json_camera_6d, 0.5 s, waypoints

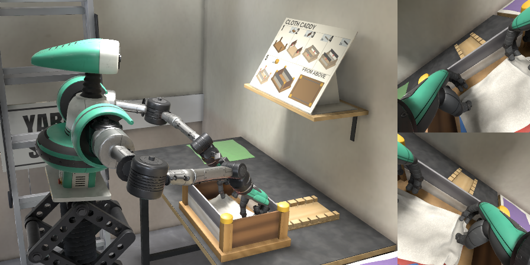R 174 277 1561, -11 90 42, 92 -6 39, 31, tips 15 24 124, 24 69 125, 6 70 125, -10 40 66, -21 39 60. L 109 224 1706, -2 97 23, -93 7 -37, 31, tips 15 -24 124, 24 -69 125, 6 -70 125, -10 -40 66, -22 -39 59. Base. Camera 1660, 2 -94 -34
{"right": {"position": [0.174, 0.277, 1.561], "rotation": [-0.375, -0.426, 0.824, 0.920, -0.064, 0.386], "gripper": 0.031, "thumb": [0.015, 0.024, 0.124], "index": [0.024, 0.069, 0.125], "middle": [0.006, 0.070, 0.125], "ring": [-0.010, 0.040, 0.066], "little": [-0.021, 0.039, 0.060]}, "left": {"position": [0.109, 0.224, 1.706], "rotation": [0.376, 0.215, -0.901, -0.926, 0.069, -0.370], "gripper": 0.031, "thumb": [0.015, -0.024, 0.124], "index": [0.024, -0.069, 0.125], "middle": [0.006, -0.070, 0.125], "ring": [-0.010, -0.040, 0.066], "little": [-0.022, -0.039, 0.059]}, "base": [0.000, 0.000, 0.000]}

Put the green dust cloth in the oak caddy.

{"right": {"position": [0.163, 0.161, 1.516], "rotation": [-0.377, -0.428, 0.821, 0.922, -0.092, 0.376], "gripper": 0.031, "thumb": [0.015, 0.024, 0.124], "index": [0.024, 0.069, 0.125], "middle": [0.006, 0.070, 0.126], "ring": [-0.010, 0.040, 0.066], "little": [-0.021, 0.039, 0.060]}, "left": {"position": [0.097, 0.108, 1.659], "rotation": [0.381, 0.209, -0.900, -0.924, 0.103, -0.367], "gripper": 0.031, "thumb": [0.015, -0.023, 0.124], "index": [0.024, -0.069, 0.125], "middle": [0.006, -0.070, 0.125], "ring": [-0.010, -0.040, 0.066], "little": [-0.021, -0.039, 0.059]}, "base": [0.000, 0.000, 0.000]}
